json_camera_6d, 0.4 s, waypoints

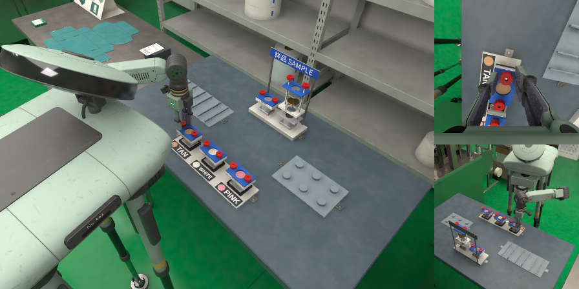R -131 -85 1178, 0 68 73, 58 -60 55, 34. Base. Camera 899, 0 -68 -73
{"arm": {"position": [-0.131, -0.085, 1.178], "rotation": [-0.814, -0.424, 0.397, 0.581, -0.597, 0.554], "gripper": 0.034}, "base": [0.000, 0.000, 0.000]}

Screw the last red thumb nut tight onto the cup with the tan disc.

{"arm": {"position": [-0.131, -0.085, 1.178], "rotation": [-0.818, -0.419, 0.394, 0.575, -0.599, 0.557], "gripper": 0.016}, "base": [0.000, 0.000, 0.000]}
